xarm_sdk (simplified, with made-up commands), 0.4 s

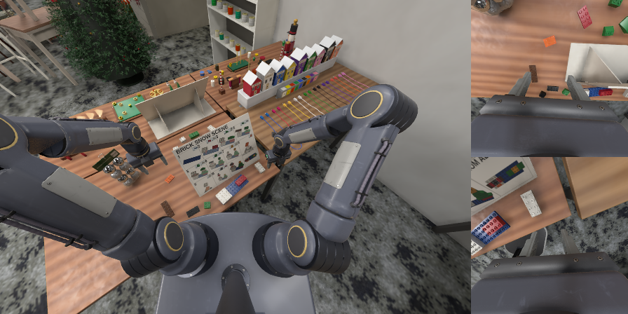R 440 -201 115, 0 0 -100, 26 -96 0, 46. L 366 346 232, 0 -1 -100, 53 -85 1, 74. Base. Head 0 58. Camera 41 0 835, 53 0 -85, 0 -100 0
right.set_servo_cartesian([439.9, -201.0, 115.4, 180.0, 0.3, 15.2])
right.set_gripper_position(357)
left.set_servo_cartesian([365.5, 346.0, 231.5, 179.6, 0.3, 32.2])
left.set_gripper_position(573)
base.move(0.0, 0.0, 0.0)
head.move(-0.1, 58.1)

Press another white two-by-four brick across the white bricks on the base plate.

right.set_servo_cartesian([460.1, -170.5, 96.9, 179.8, 0.1, 22.0])
left.set_servo_cartesian([456.1, 388.9, 207.4, 179.9, -0.2, 29.2])
base.move(-0.1, 0.1, 0.0)
head.move(0.0, 57.9)
